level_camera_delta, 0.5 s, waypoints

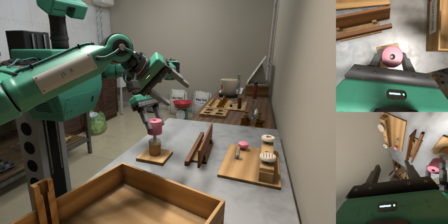R 21 124 666, 73 59 34, -67 71 21, 70. L -48 272 809, 38 86 -35, -67 0 -74, 54. Base. Camera 1206, 0 26 96, 100 0 0

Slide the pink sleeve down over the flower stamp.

R500500500 L499544500500500500494 B500500500
